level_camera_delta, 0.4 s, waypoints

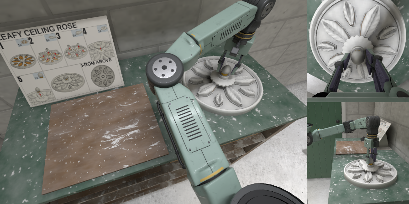R 305 452 509, 0 100 0, -85 0 53, 45. Base. Camera 553, -2 80 59, 100 2 0

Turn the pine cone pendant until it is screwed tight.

R499499500500405500500 B499500500
